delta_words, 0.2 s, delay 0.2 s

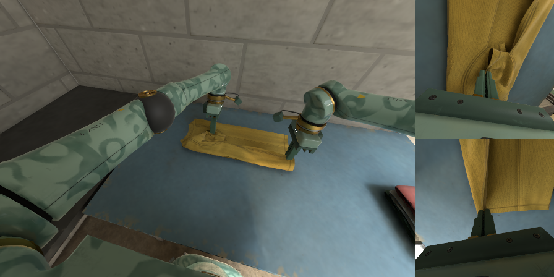R 283 418 286, -3 99 -11, 20 12 97, 3. L 22 445 435, -7 95 -30, -22 -31 -92, 2. Base. Camera 1298, 0 76 65, 100 0 0

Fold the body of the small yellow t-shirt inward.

R right 4 down 2 near 6 tipnear 9 cw 3 tipleft 2 close 3 L right 0 close 2 B500500500
